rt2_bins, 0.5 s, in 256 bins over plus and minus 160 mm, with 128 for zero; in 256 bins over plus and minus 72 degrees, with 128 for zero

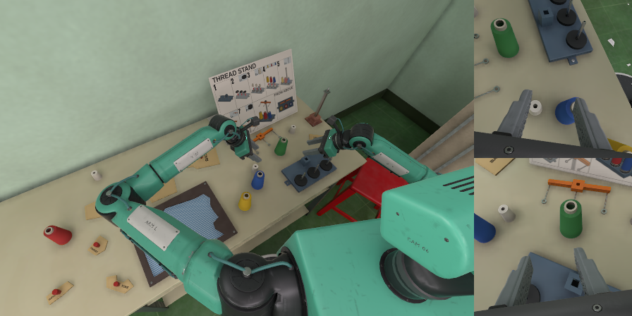R 554 -119 155, 38 55 -74, 82 -58 -1, 50. L 540 105 175, -4 -63 -77, -100 5 1, 50. Base. Camera 51 298 913, 54 -13 -83, -16 -99 5

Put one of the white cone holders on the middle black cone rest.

0 130 178 111 126 129 158 139 139 225 135 127 128 158 140 128 128 128
